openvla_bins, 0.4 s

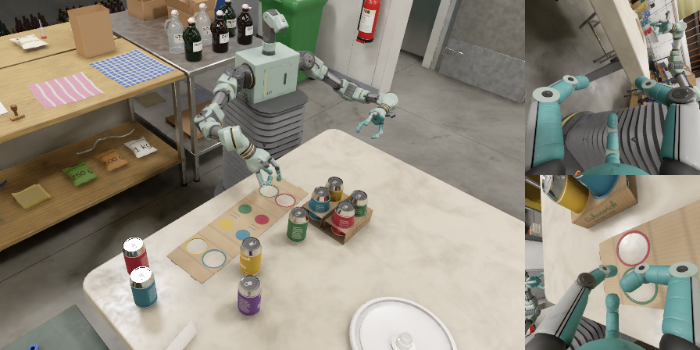R 57 13 1601, 67 61 43, -74 54 40, 9, tips 0 0 147, 16 10 109, -16 9 109. L 516 -224 2118, -62 66 -41, -14 -61 -78, 76, tips 0 45 146, 40 -23 147, -40 -23 147. Base. Camera 2012, 5 -78 -63

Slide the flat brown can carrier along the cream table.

121 146 126 136 131 137 18 128 128 128 128 128 128 128 128 128 127 129 129 127 128 129 88 128 119 126 119 134 126 137 133 126 128 128 128
